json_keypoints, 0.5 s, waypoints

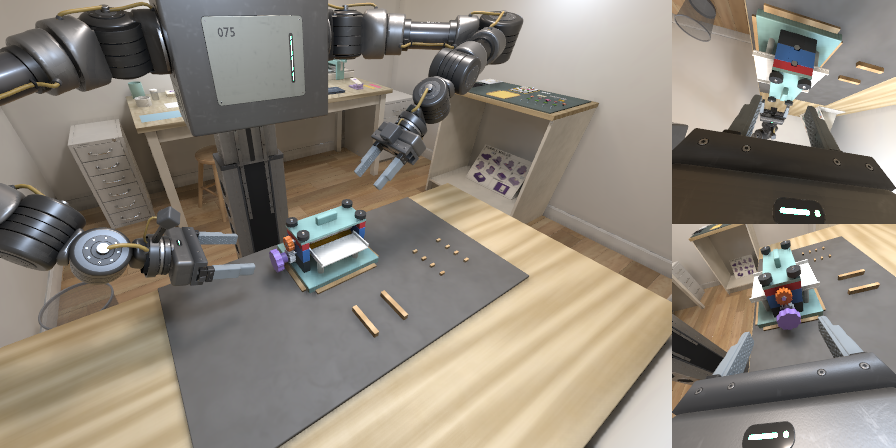R 411 -176 102, -3 92 -40, 100 4 1, 91. L 397 133 181, 4 -74 -67, 100 5 0, 60. Base. Camera 880 -238 497, -69 41 -59, 50 87 1
{"right": {"points": [415.0, -285.7, 149.4, 356.0, -177.6, 101.7, 466.5, -173.5, 102.3]}, "left": {"points": [392.4, 221.6, 261.2, 436.7, 134.5, 181.0, 356.7, 130.6, 180.9]}, "base": [0.0, 0.0, 0.000]}

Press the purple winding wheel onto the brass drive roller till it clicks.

{"right": {"points": [411.0, -322.1, 196.1, 341.3, -214.7, 148.7, 471.2, -209.3, 148.4]}, "left": {"points": [385.6, 269.2, 289.0, 454.2, 182.7, 208.9, 324.6, 177.4, 208.7]}}
